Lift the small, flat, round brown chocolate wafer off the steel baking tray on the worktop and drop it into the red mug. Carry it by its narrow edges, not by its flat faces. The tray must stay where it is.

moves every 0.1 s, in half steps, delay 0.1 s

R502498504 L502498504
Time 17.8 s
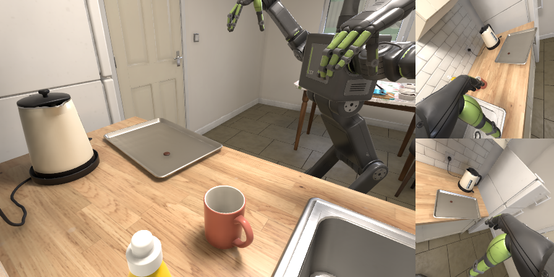C527 R535500483500600501401500485096t515488623i521606624m504606625r487607622l472604602e567467561 L573520373500600500599500516096t515512623i521394624m504394625r487393622l472396602e659513368

Lm500502500
Li498500500m500519499r500511501l500502501
Li496500500m500544485r500542494l502524507
Li495500500m501554462r502563467l506554496
Lm502539457r503549448l507560468
Li498500500m502516470l505537455
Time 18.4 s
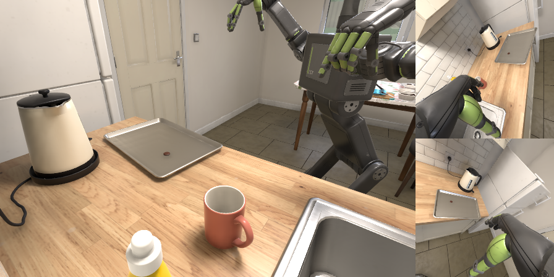C527 R535500483500600501401500485096t515488623i521606624m504606625r487607622l472604602e567467561 L573520373500600500599500516073t515512623i516396624m505453590r489458589l477452596e659513368

Lm501504488l501510466
Lm500501494
Lt500499500i500501500m500500496r500499495l500499494
L489500507t500488501i500511501
L469504514t500485501i500513501
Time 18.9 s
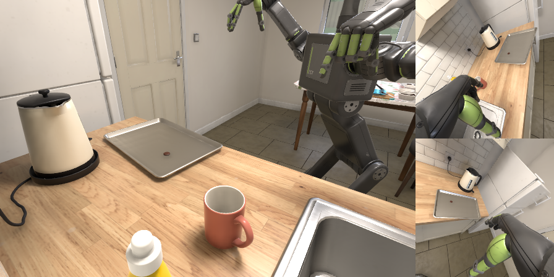C527 R535500483500600501401500485096t515488623i521606624m504606625r487607622l472604602e567467561 L572520373500600500599500516066t515508624i515399625m506456575r490460567l478462560e658514367

L447512520t500487498i500515494
L432518526t500489492i500514486e376576480
L422520532t501488484i501513484e374568495
L414520538t501490485i501510489
L412524542t500489490i501510496
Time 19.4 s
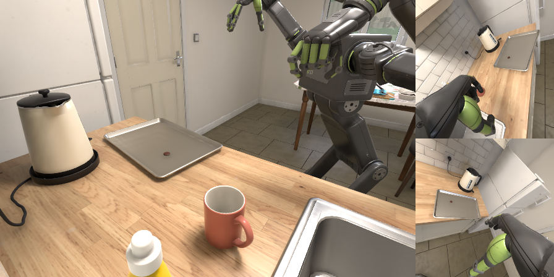C527 R534500482500600501401500485096t515488623i521606624m504606625r487607622l472604602e567467561 L552526380500600500599500516031t517486610i516424608m506456575r490460566l479461560e627530365

L413530540t499496498i500501498
L412532537t500489497i501508497m500500498r500500498l500499498
L410534536t500497499i500503500m500500499r500501500l500499500
L410538536
L413540536t501501501m500500501r500500501
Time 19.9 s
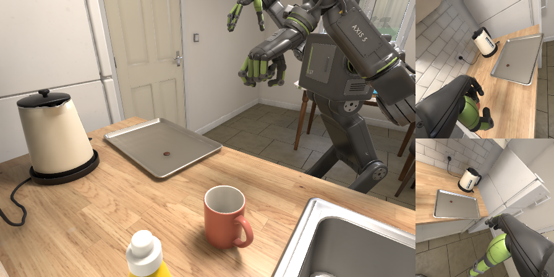C527 R535500483500600501401500485096t515488623i521606624m504606625r487607622l472604602e567467561 L527536390501600500599499516018t516477606i517431607m506456573r490460566l478461559e604536373

L413542536t501496500i501505499m500501500r500499499l501500500
L415544537t501499500i500499500m500500501r500499500
L416544535i500498500
L416546535
L417552533
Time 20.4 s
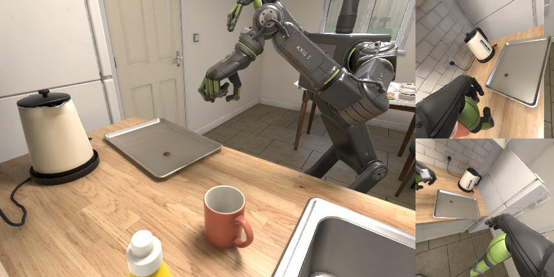C527 R535500483500600501401500485096t515488623i521606624m504606625r487607622l472604602e567467561 L505547398501600500599499516017t517476606i517431607m506456574r490459566l479460559e590540382

L419554532
L420556531
L423558530
L425562531
L429566528
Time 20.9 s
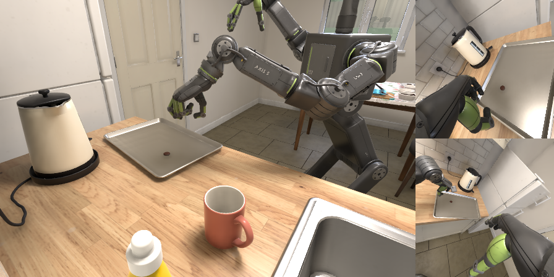C527 R535500483500600501401500485096t515488623i521606624m504606625r487607622l472604602e567467561 L480565407501600500599499516018t517476606i517430607m506456575r490459566l479460559e574542400

L435568525
L447562520
L460552514
L477538508
L488524505
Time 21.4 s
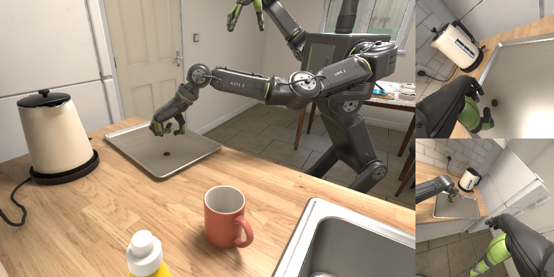C527 R535500483500600501401500485096t515488623i521606624m504606625r487607622l472604602e567467561 L466581412501600500599499515018t517476606i517430607m506456575r490459566l479460559e565540415

L495512501
L500504500
L503500499
hold
hold
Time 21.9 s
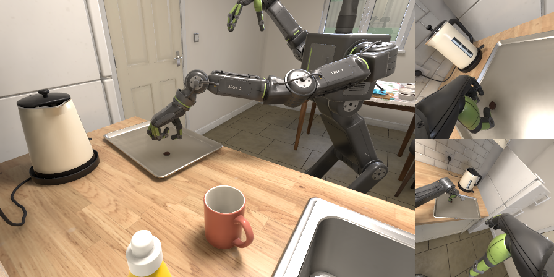C527 R535500483500600501401500485096t515488623i521606624m504606625r487607622l472604602e567467561 L464583412500600500599500516018t517476606i517430607m506456575r490459566l479460559e564540417

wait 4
L508496502
hold
L507498499
L506496501
hold
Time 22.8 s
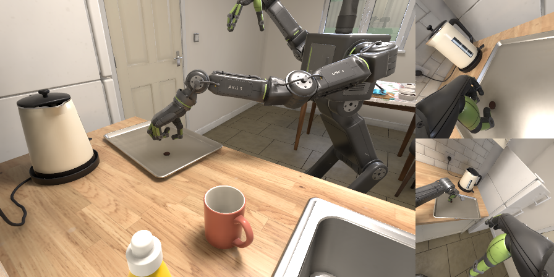C527 R535500483500600501401500485096t515488623i521606624m504606625r487607622l472604602e567467561 L465583412500600500599500516018t517476606i517430607m506456575r490459566l479460559e565541416

hold
L503514499
L500530496
L502536497
L504532498
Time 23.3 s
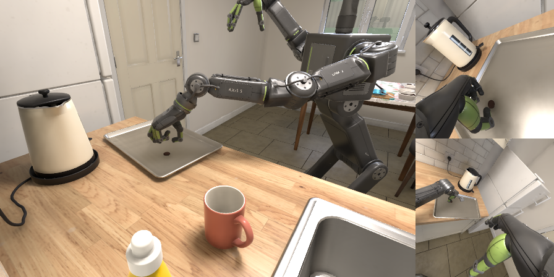C527 R535500483500600501401500485096t515488623i521606624m504606625r487607622l472604602e567467561 L465588412500600500599500516018t517476606i517430607m506456575r490459566l479460559e565542418

L504528500
L503520502
L504514500
L504510500
L506508501
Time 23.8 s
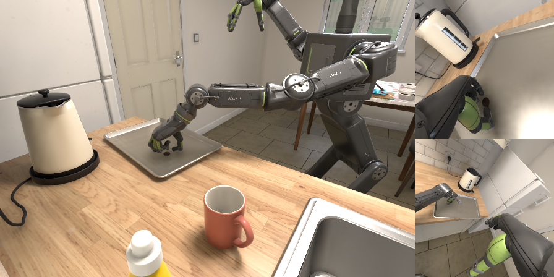C527 R535500483500600501401500485096t515488623i521606624m504606625r487607622l472604602e567467561 L464594411500600500599500516018t517476606i517430607m506456575r490459566l479460559e564543420

L505506503
hold
Li500500501
hold
L504500500
hold
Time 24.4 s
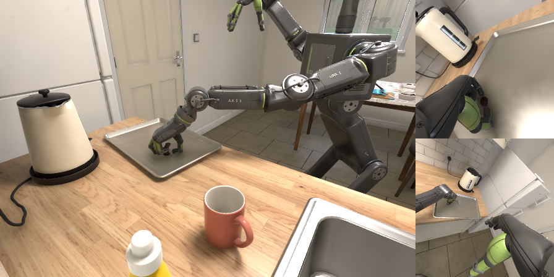C527 R535500483500600501401500485096t515488623i521606624m504606625r487607622l472604602e567467561 L464596411500600500599500516018t517476606i517431607m506456575r490459566l479460559e564544420

Li499500501
Lt500495500i500504501
L506500501
Li500504500
Lt500498500i500505500
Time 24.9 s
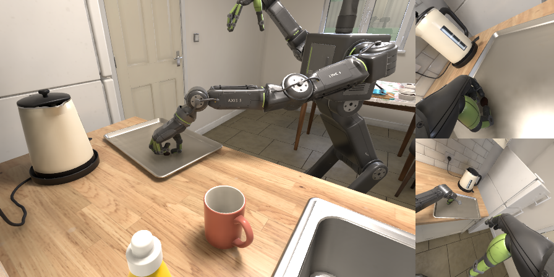C527 R535500483500600501401500485096t515488623i521606624m504606625r487607622l472604602e567467561 L464596411500600500599500516011t517472606i517435607m506456575r490459566l479460559e564544420

Lt500498500
Li500504501
Li500502501
Li500501499m500500499r500500499
Lt500497498i500503498m500500497r500500497l500500497
